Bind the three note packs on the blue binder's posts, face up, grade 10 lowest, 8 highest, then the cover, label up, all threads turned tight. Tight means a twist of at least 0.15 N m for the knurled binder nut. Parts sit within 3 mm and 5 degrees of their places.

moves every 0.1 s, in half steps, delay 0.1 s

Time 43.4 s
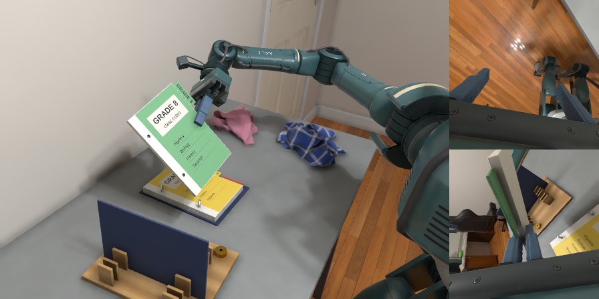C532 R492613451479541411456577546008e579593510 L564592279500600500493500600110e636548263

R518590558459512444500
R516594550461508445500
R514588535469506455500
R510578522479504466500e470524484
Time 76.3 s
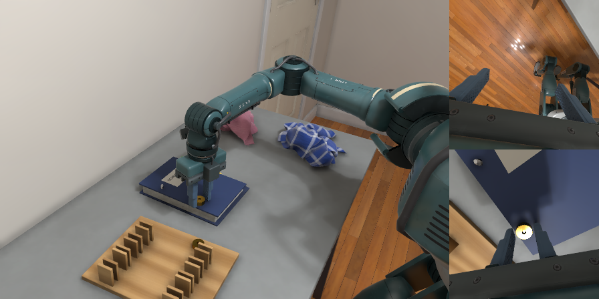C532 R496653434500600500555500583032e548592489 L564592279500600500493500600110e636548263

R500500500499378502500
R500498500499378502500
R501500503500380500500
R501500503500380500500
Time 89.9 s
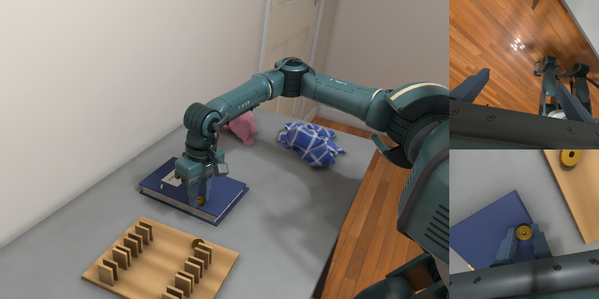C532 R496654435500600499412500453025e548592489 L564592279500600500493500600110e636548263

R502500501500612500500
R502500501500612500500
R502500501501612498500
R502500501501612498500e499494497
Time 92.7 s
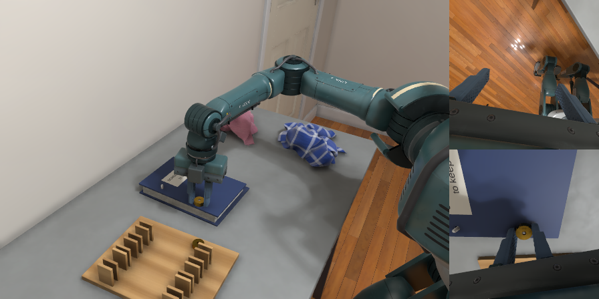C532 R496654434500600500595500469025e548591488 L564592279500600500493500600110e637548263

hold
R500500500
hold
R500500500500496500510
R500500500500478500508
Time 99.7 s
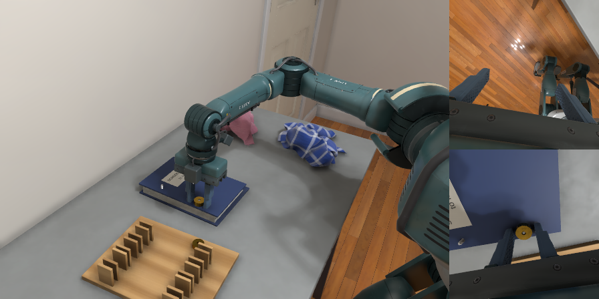C532 R496654434500600500589500455043e548592488 L564592279500600500493500600110e637548264

hold
hold
R500490500e502488501
R500476500500498500500
R499452497500490500500
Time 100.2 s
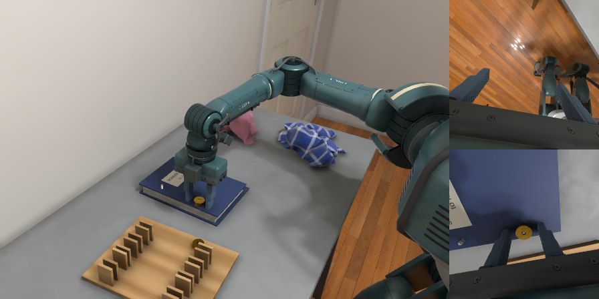C532 R495653434500600500589500455044e548590488 L564592279500600500493500600110e637548264

R499430494500478500500
R497412489500454500500
R498406480501428498500
R497418470501408498500
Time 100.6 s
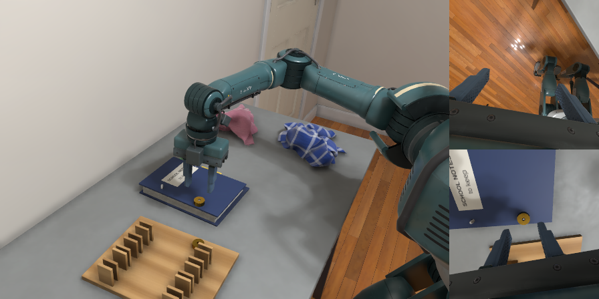C532 R495637433500600500598500479044e547584486 L564592279500600500493500600110e637548264

R498436466500398500500
R500454462500394500500
R500468462500392500500
R501480461500392500500e485490474
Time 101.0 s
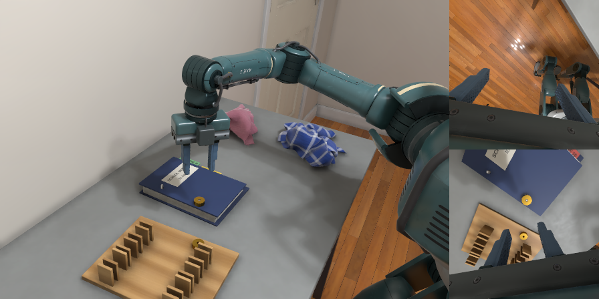C532 R495624425500600500586500552044e543580480 L564592279500600500493500600110e637548264

R501490461500392500500e485492474
R502500459500394500500e484500473
R502510459500394500500e484504473
R501522461500392500500
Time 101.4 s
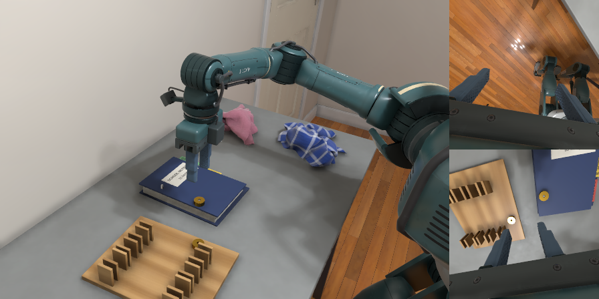C532 R495622416500600500523500597044e540580475 L564592279500600500493500600110e637548264

R503530462498392499500
R504544463498394499500
R502556466499396502500
R504566472499402502500
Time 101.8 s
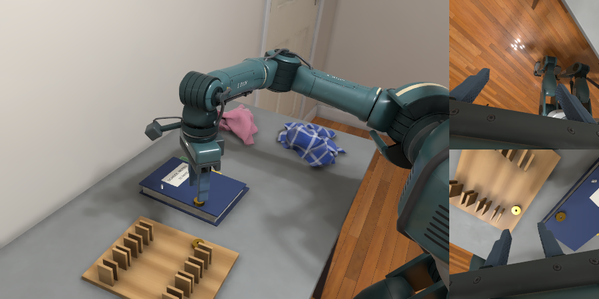C532 R496630408501600500446500584044e537585470 L564592279500600500493500600110e637548264

R504568479500416500500
R501554487500442500500
R500536493500466500500
R501516498500484500500
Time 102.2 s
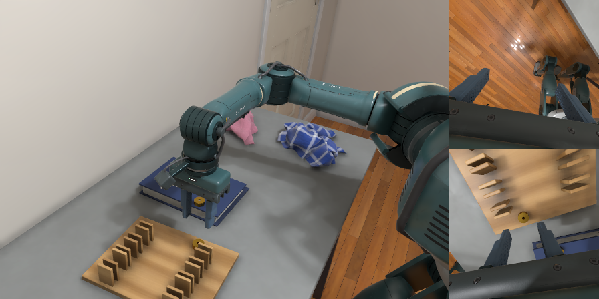C532 R496643404500600500411500545044e535591468 L564592279500600500493500600110e637548264

hold
R500500500
hold
hold
R502508501
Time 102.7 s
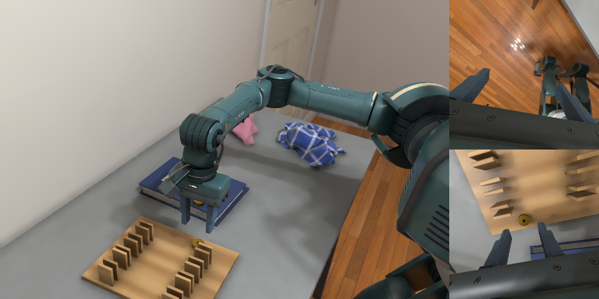C532 R496644404500600500409500541044e535591468 L564592279500600500493500600110e637548264

R502516504497502501500
R504530505
R502542504
R503548502
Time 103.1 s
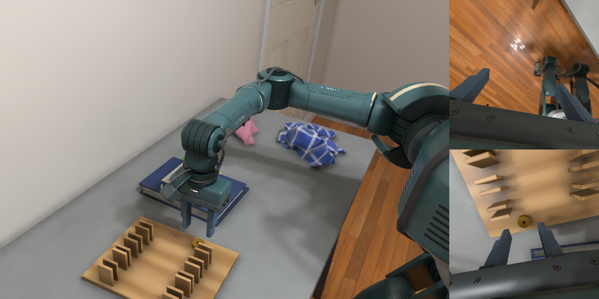C532 R497650404500600499409501542044e536594470 L564592279500600500493500600110e637548264

R502546501
R502538501
R500528500
R500518500
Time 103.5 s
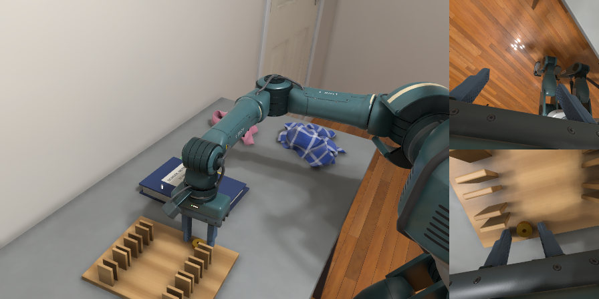C532 R497659405500600499409501542044e536598470 L564592279500600500493500600110e637548264

R500510500
hold
R500504500500500500476
hold
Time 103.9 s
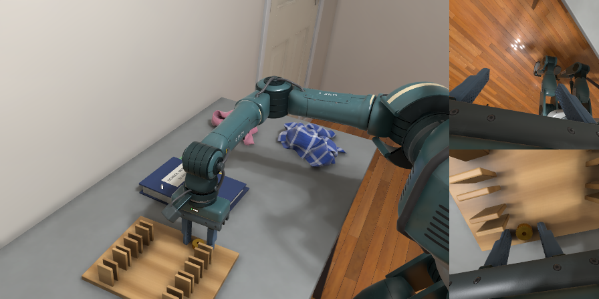C532 R497660405500600499409500542043e536598470 L564592279500600500493500600110e637548264

hold
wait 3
R501504498498500499495
hold
hold
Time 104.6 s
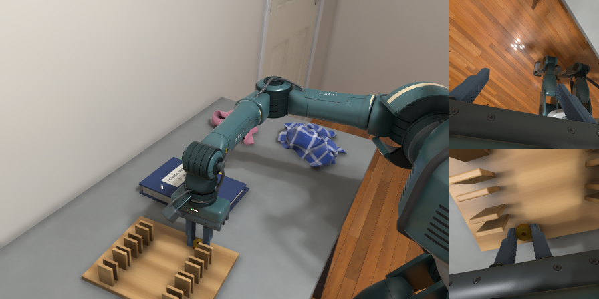C532 R497660405500600499409500542025e536598470 L564592279500600500493500600110e637548264

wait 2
R500496500
R500486500
R500462500
R500440500500498500500
R497420505500488500500e501456503 Le500500500
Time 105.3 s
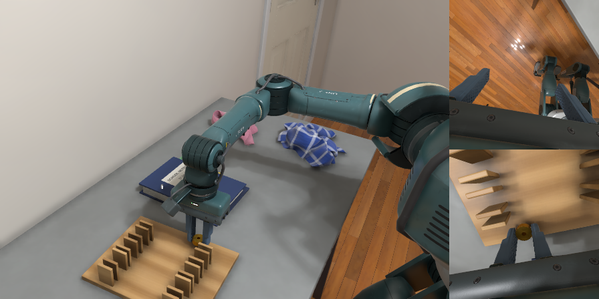C532 R497652405500600498409501541025e536595470 L564592279500600500493500600110e637548264

R493408512502472501500
R484402525502450501500
R476408542500428500500
R466422559500412500500
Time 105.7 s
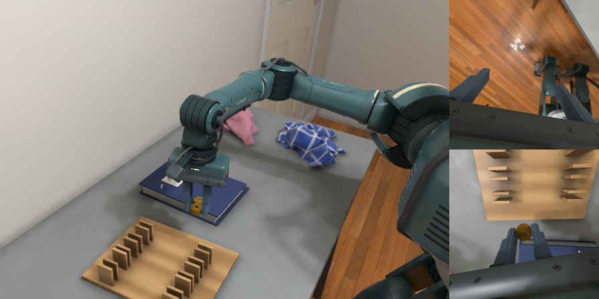C532 R494632410500600499400500507025e537586472 L564592279500600500493500600110e637548264

R457440572500404500500
R450458580502402501500
R448474583502400501500
R450490584502398501500
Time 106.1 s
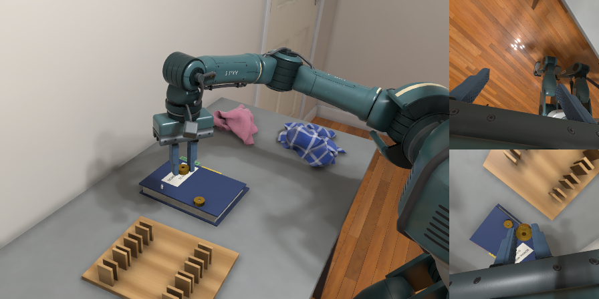C532 R484622427500600499420500439025e540583475 L564592279500600500493500600110e637548264

R451506583501398503500
R455530576501400503500
R461548567502406501500
R471564550502420501500
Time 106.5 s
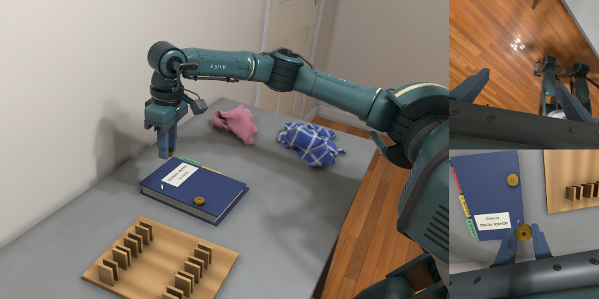C532 R474628443500600499481499402025e540586477 L564592279500600500493500600110e637548264

R481568531502438501500
R491554515500464500500
R497532505500484500500
R499514502
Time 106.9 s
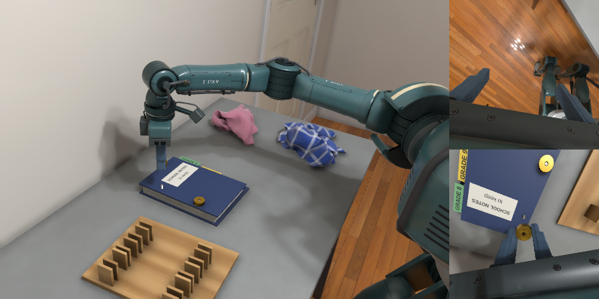C532 R472639448500600500511500401025e540591478 L564592279500600500493500600110e637548264

hold
hold
hold
R501506498
R501518498
